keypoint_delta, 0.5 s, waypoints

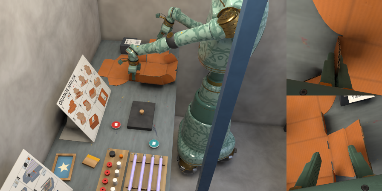R 110 979 1681, -45 89 8, 17 0 99, 50. L -55 1137 1443, 0 100 3, 17 -3 98, 2. Base. Camera 1968, 0 67 74, 100 -1 0

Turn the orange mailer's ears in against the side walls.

R500500500 L508498508484501483486499492
